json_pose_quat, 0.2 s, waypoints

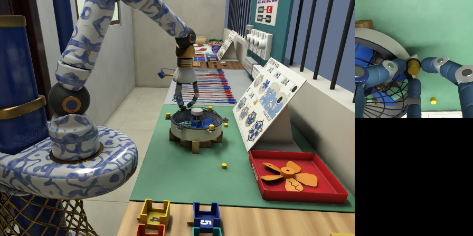R 282 364 915, 0 0 -100, 24 97 0, 22, tips 0 -19 145, 17 9 146, -16 10 146. Base. Camera 613 -569 1256, -33 87 -38, 93 36 1
{"arm": {"position": [0.282, 0.364, 0.915], "rotation": [0.000, -0.121, -0.993, 0.000], "gripper": 0.022, "thumb": [0.000, -0.019, 0.145], "index": [0.017, 0.009, 0.146], "middle": [-0.016, 0.010, 0.146]}, "base": [0.000, 0.000, 0.000]}

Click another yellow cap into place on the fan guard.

{"arm": {"position": [0.292, 0.368, 0.945], "rotation": [0.002, -0.125, -0.992, 0.000], "gripper": 0.020, "thumb": [0.000, -0.020, 0.147], "index": [0.014, 0.008, 0.145], "middle": [-0.014, 0.008, 0.145]}}
